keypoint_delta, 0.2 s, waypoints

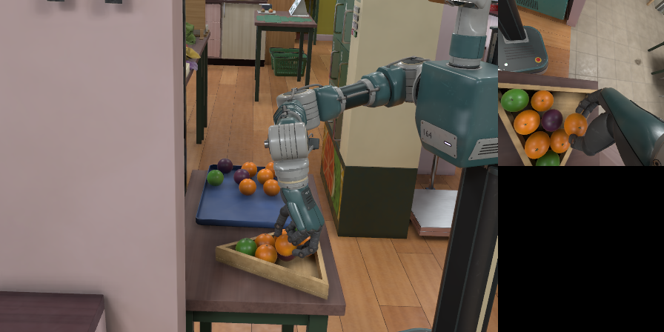R 103 571 1014, -37 90 25, 76 44 -48, 38, tips 15 19 124, 24 72 125, 6 72 125, -10 42 56, -22 42 51. Camera 1419, 1 37 93, 100 -3 0

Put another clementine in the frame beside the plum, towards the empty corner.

R502509497511506493488493507t501511498i499495499m500494498r500500500l501499500
